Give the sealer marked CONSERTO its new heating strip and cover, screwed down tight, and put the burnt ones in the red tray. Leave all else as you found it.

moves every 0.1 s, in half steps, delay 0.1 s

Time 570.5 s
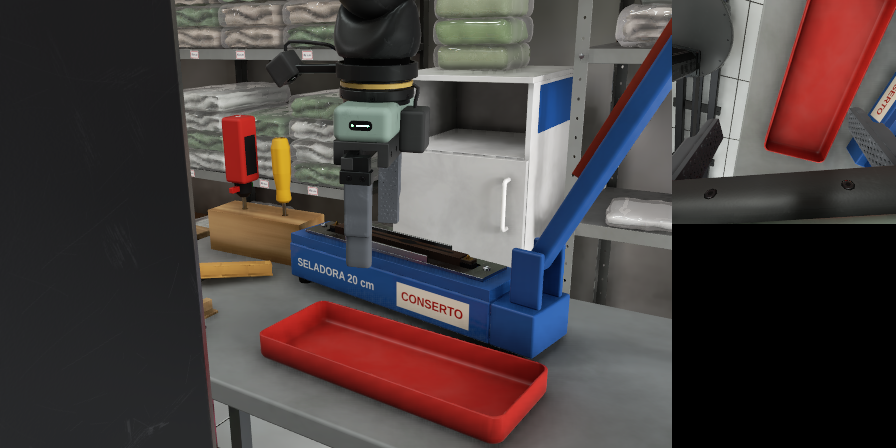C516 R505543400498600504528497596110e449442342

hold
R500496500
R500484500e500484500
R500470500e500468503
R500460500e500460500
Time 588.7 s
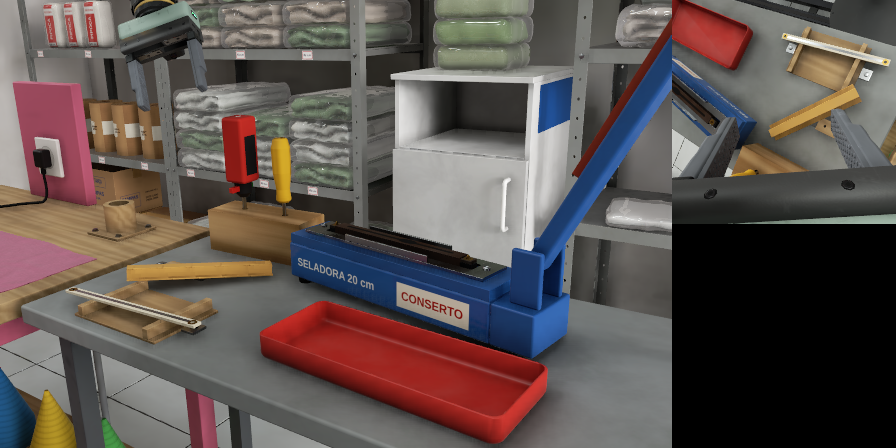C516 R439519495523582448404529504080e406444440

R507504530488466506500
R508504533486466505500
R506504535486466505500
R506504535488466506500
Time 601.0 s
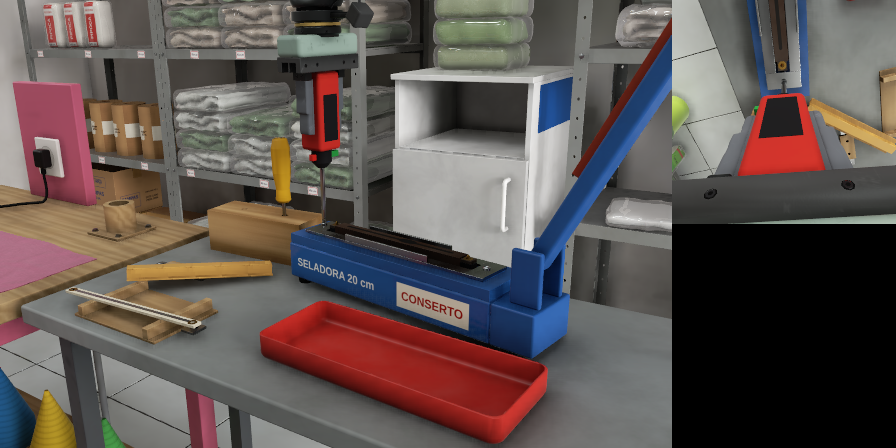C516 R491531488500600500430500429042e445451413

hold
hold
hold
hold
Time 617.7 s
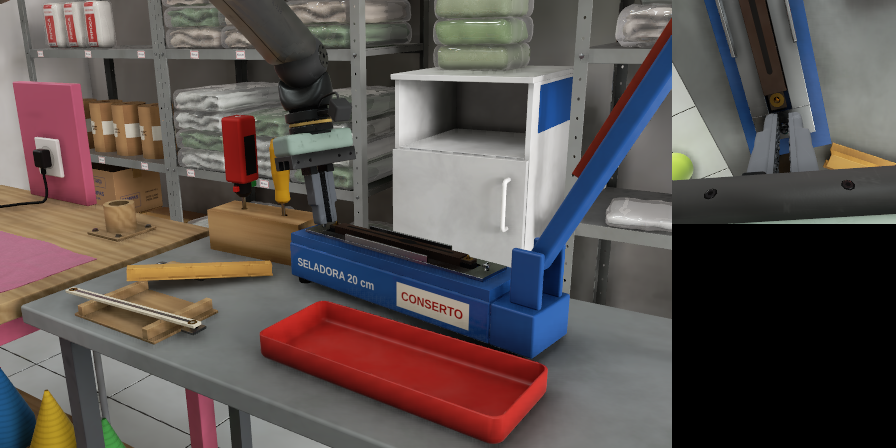C516 R492563487512598483420500440008e445465427

R478438496500498500500
R447448487500496500500
R413468482500496500500
R396480482500494500500
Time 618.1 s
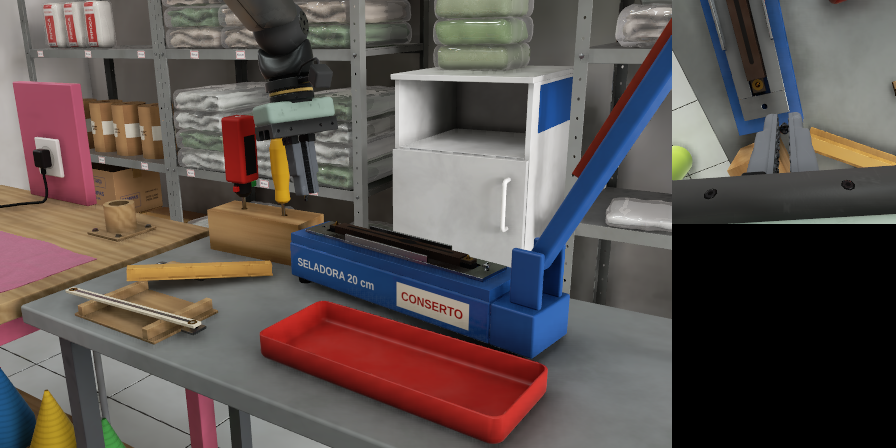C516 R483552485513598484421500438008e442455423

R395490486499494502500
R399506501499494502500
R403522519499494502500
R414540535500494500500
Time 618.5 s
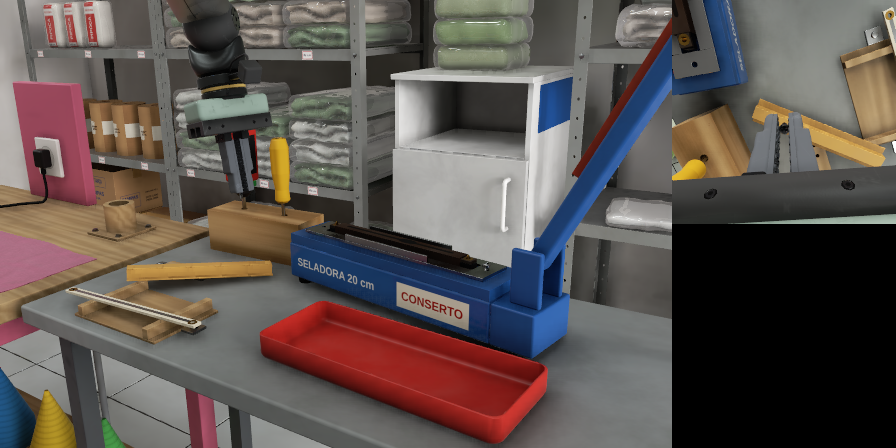C516 R460552484514598484424500435008e432443421

R424552548500494500500e487532548
R431560555500494500500
R433562555500494500500
R433562552
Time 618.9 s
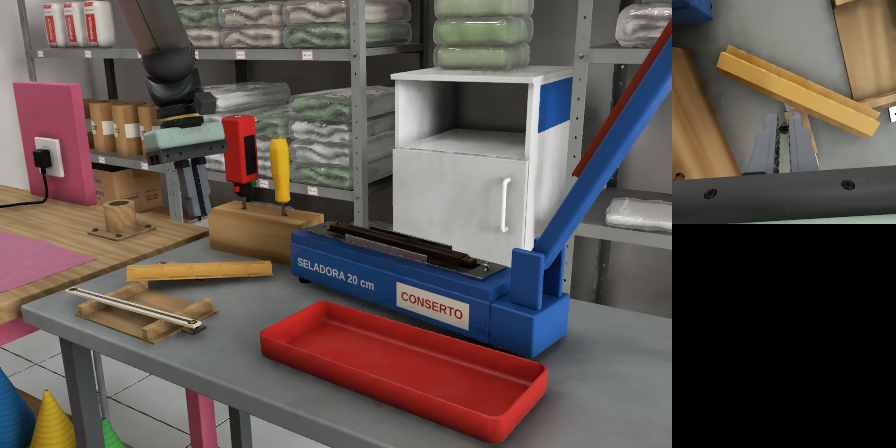C516 R443564494514598484427500431008e427449431

R434562545500498500500
R443552532500498500500
R457536518
R477518508
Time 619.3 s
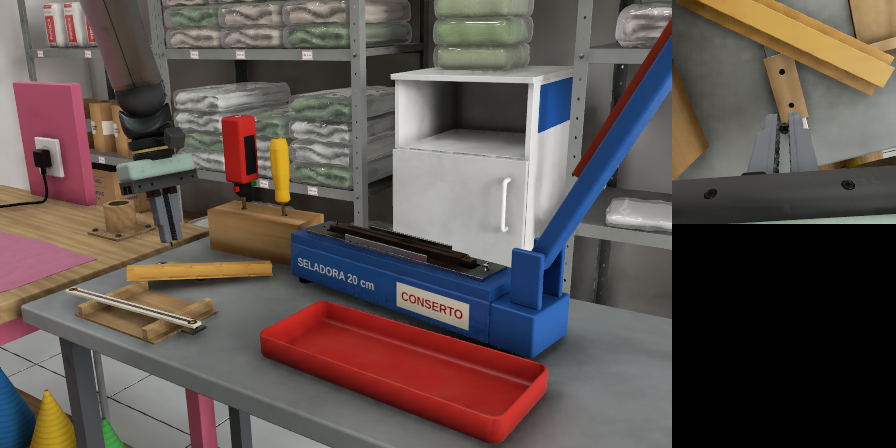C516 R429576503515598484429500430008e422459443

R492506501
hold
hold
R510502490
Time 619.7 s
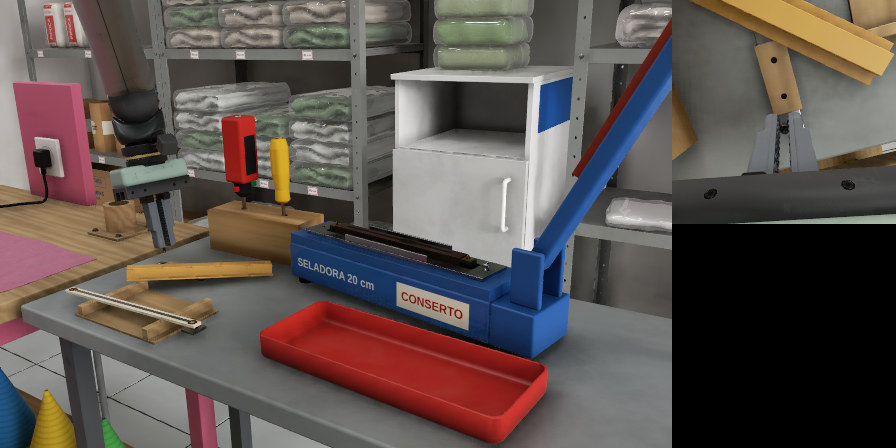C516 R427577504515598485429500430008e420460445

R517502480
R518506479
R518510483
R510514490
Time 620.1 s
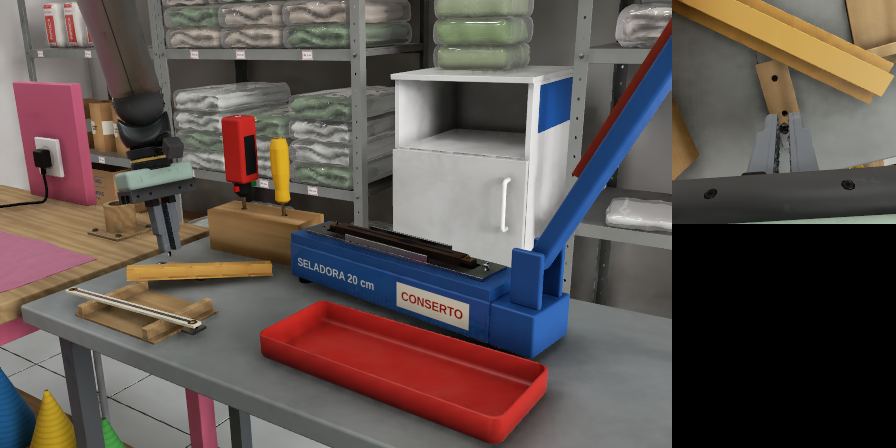C516 R430578500515598485429500430008e422459443

R502514497
R500508500
hold
hold
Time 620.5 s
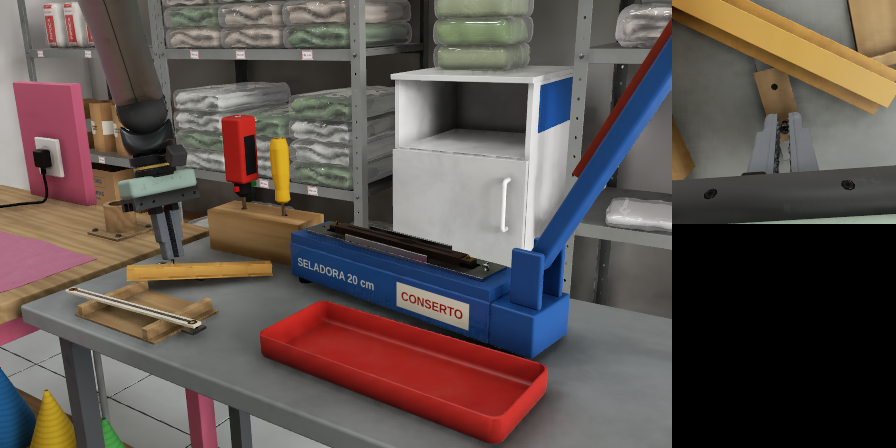C516 R431581499515598484429500430008e423460443

hold
R500502500
hold
R500504500
R500508500
R500510500
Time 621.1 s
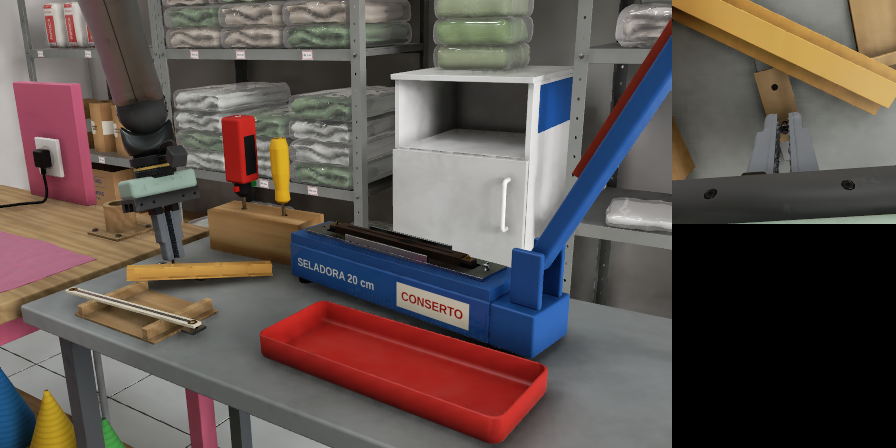C516 R431581499515598484429500430008e423460443

R500510500
hold
R498502499
hold
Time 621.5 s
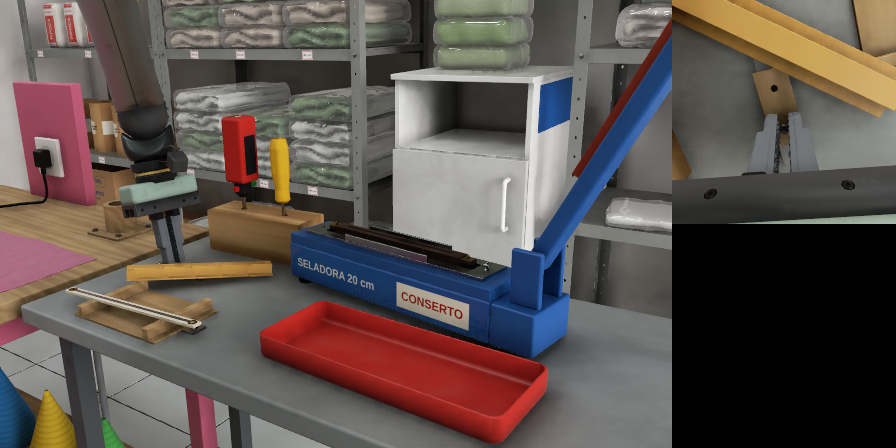C516 R431583499515598485429500430008e423462444

hold
R500500500500500500514
hold
hold
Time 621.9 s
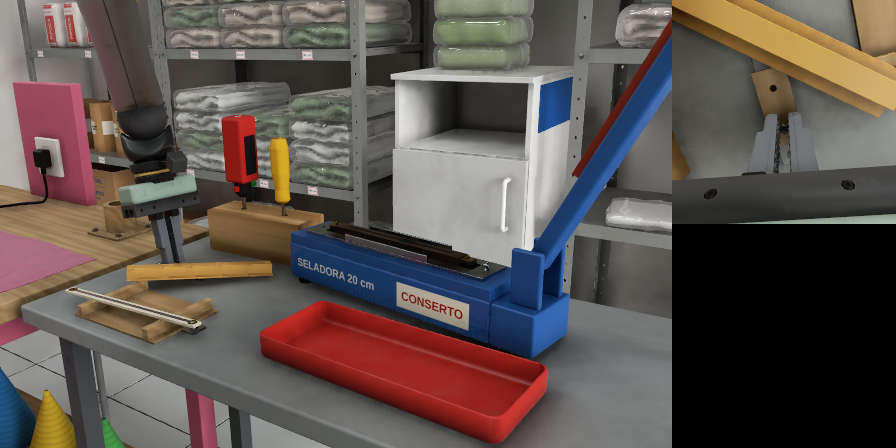C516 R431583499515598485429500430008e423462444

hold
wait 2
R500476500
R500448500
R500422500
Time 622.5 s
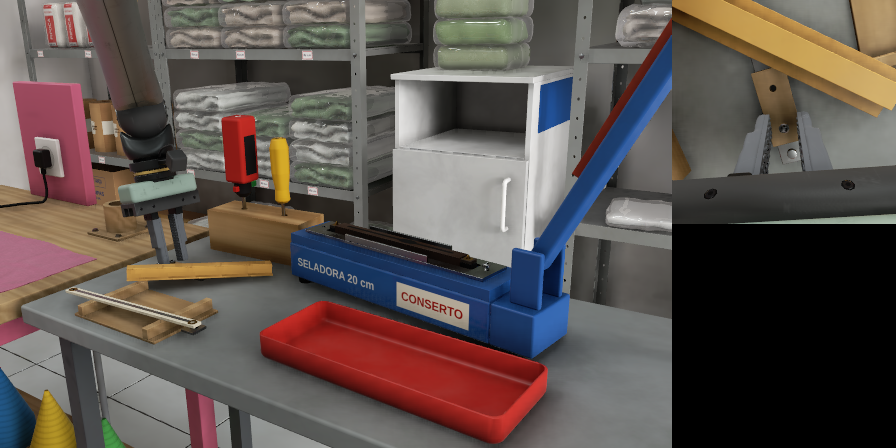C516 R431581499515598484429500430022e423460443

R504410498e500450463
R524412488
R546428475497500498500
R568458463495500496500
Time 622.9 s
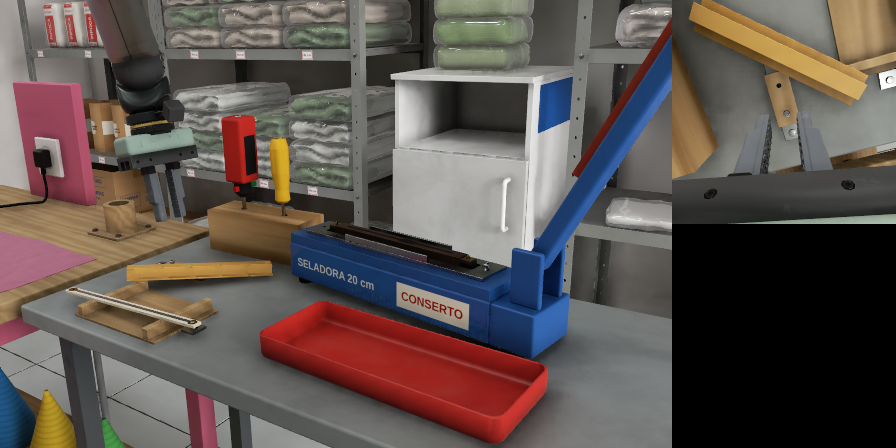C516 R433562498515598485429500430022e423449435

R584484455495500496500
R592496451495500496500
R590494450495498494500
R590494450495498494500
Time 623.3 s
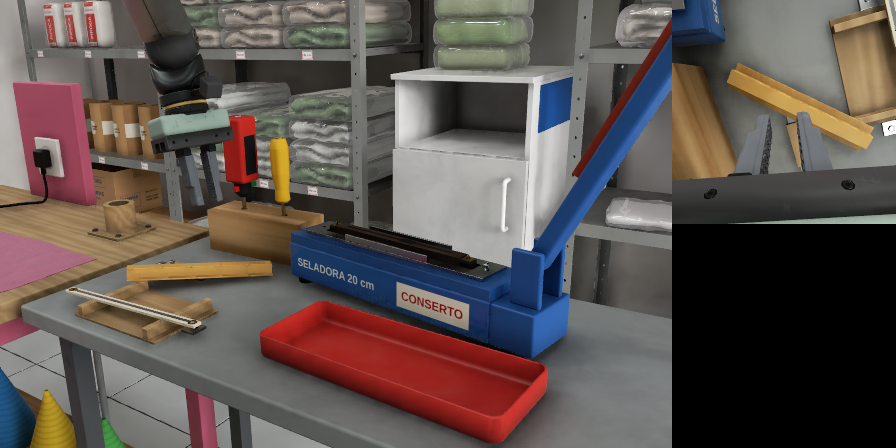C516 R451557488518597481429499430022e427445428

R590494450495500496500
R590494450495500496500e532504471
R590494450495500494500e530506473
R589494452495500494500
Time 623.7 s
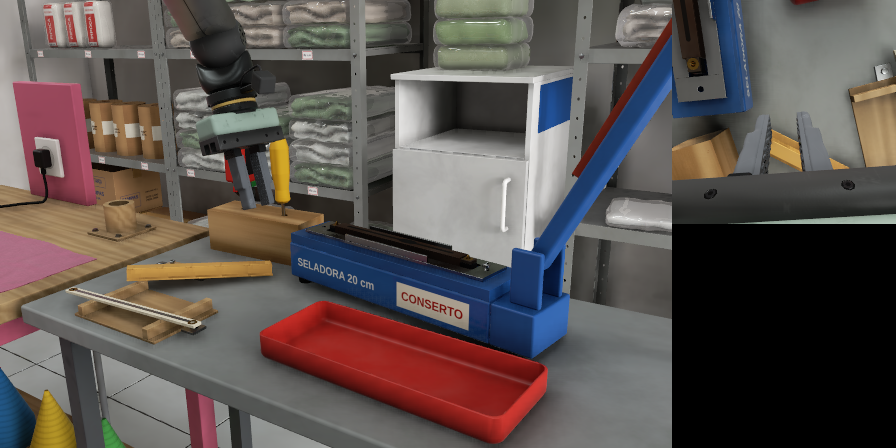C516 R471555477521595478429499429022e433445422

R589494452496500495500
R590494450496500495500
R590496450495500494500
R590496453495500494500
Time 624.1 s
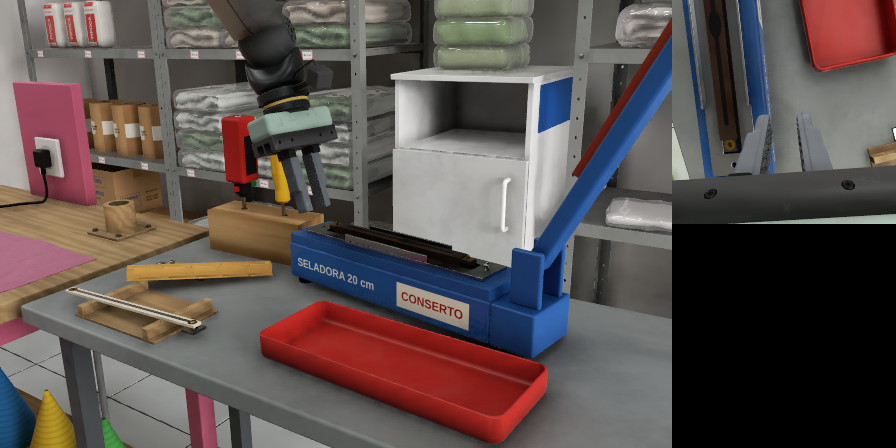C516 R491554466525593475429500429022e439447417

R592496451495500496500
R589498452495500496500
R589498452495500494500e533526480
R589498452495498494500
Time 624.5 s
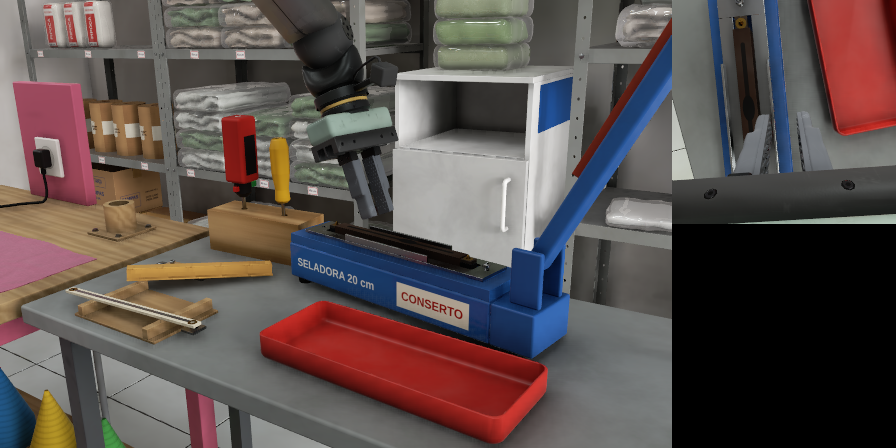C516 R512553455528592471429499429022e446452413

R590498450496498495503
R589504452496500495500
R582512454496500495500
R564524465
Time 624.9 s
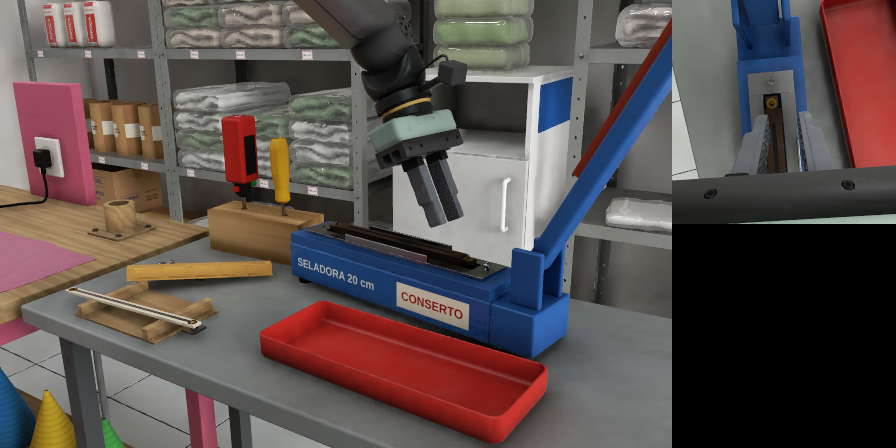C516 R532553444532589468430500429025e453459409

R542528477
R520518490
hold
R500500500498500499500
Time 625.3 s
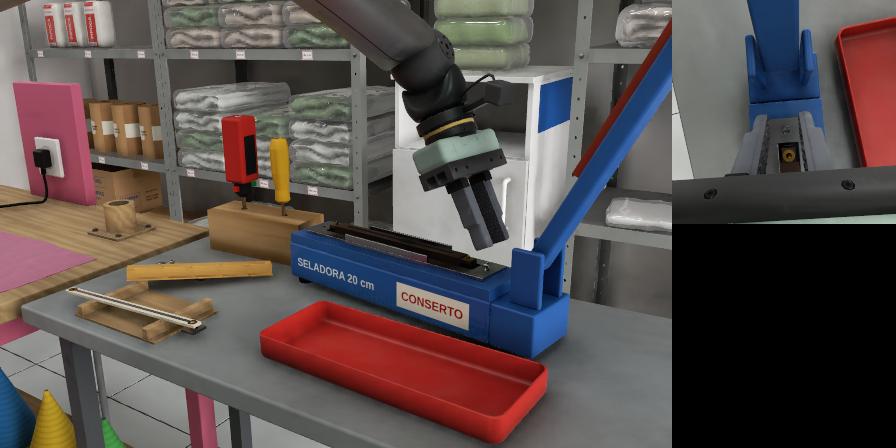C516 R542558439533589467430500429025e458467408

R500500500
R499502502500500500495
R497516500
R498530499
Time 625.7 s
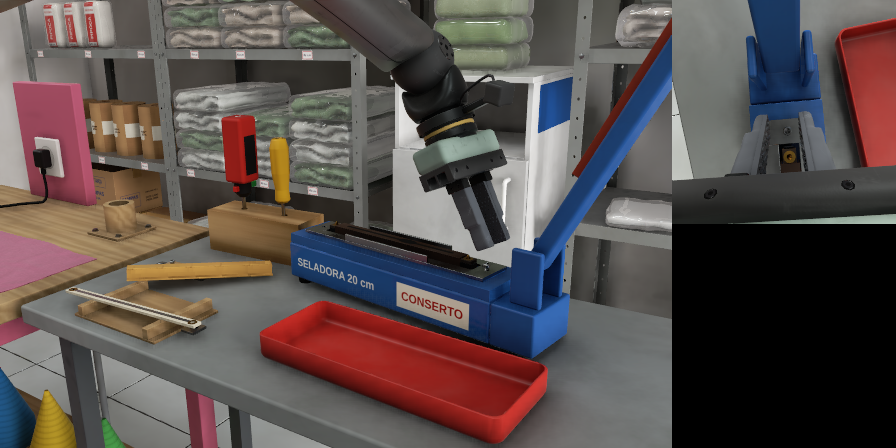C516 R542558439533588467430500429025e458467408

R498532499
R498524499
R500514500
hold
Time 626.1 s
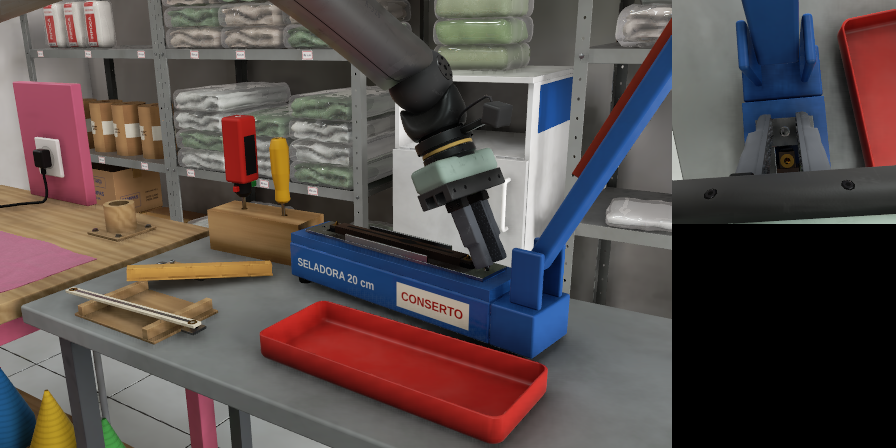C516 R542564438533588467430500429020e459470409

hold
R500500500500500500480
hold
hold
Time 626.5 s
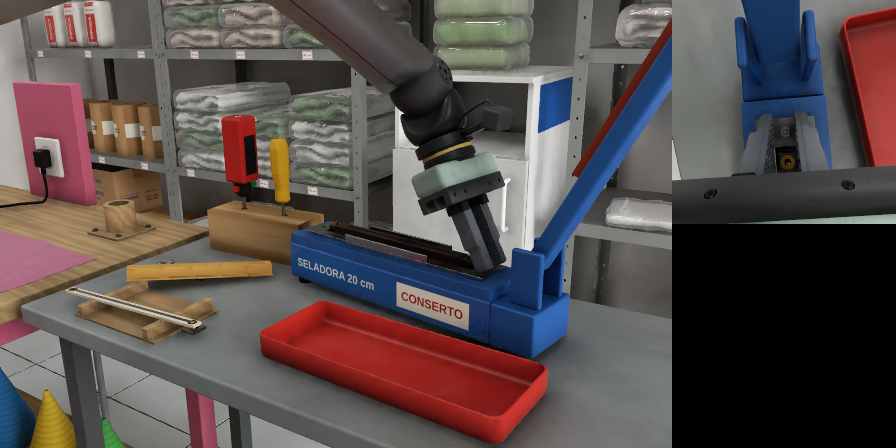C516 R542565438533588467430500429008e459471409

hold
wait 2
R500488500
R499472502
R491450506500502500500
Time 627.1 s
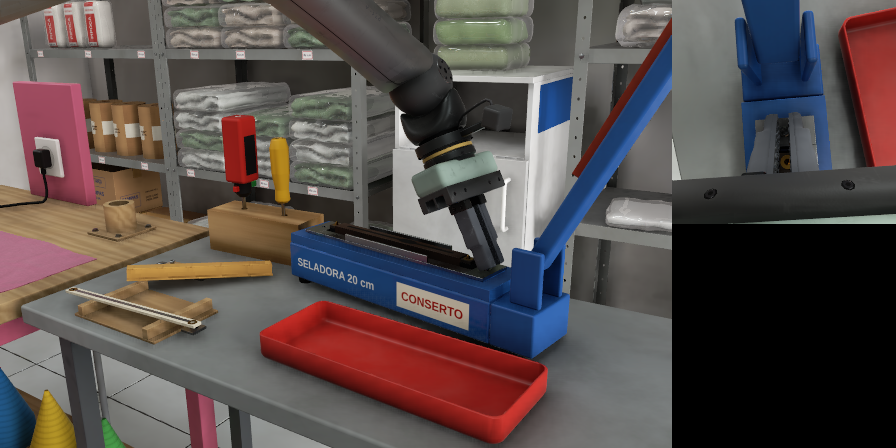C516 R542564438533588467430500429008e459470409

R476440512498504499500
R446460529500506500500e474456505
R418488543500508500500e470460517
R405500549500510500500e466466529
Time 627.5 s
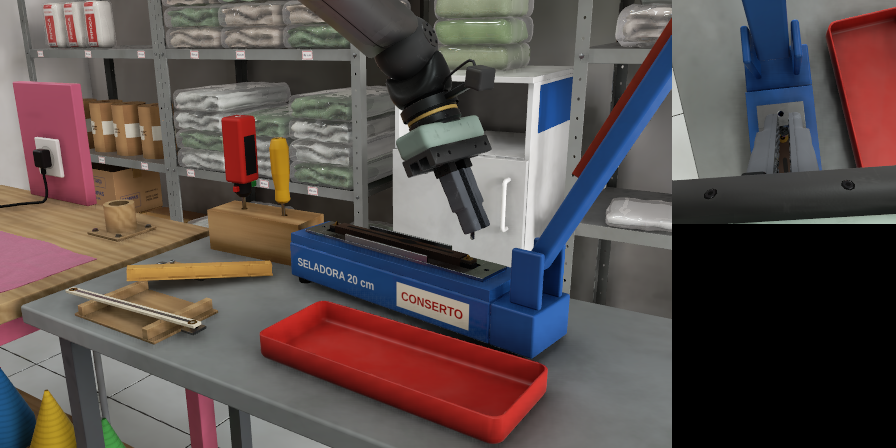C516 R535554442533588466428500431008e454462409

R404502551500510500500e464472531
R405502549499510502500
R405504549499510502500
R404506548500510500500
